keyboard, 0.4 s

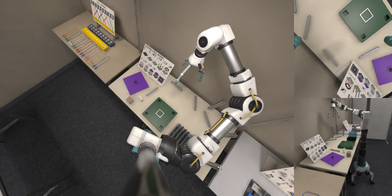R 275 635 414, 0 100 0, -91 0 40, 175, tips 0 -96 200, 83 48 200, -83 48 200. Base. Head 24 69. Camera 1994, 0 93 36, 100 0 0

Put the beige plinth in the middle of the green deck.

> a1 w1 B 4 35 7.3
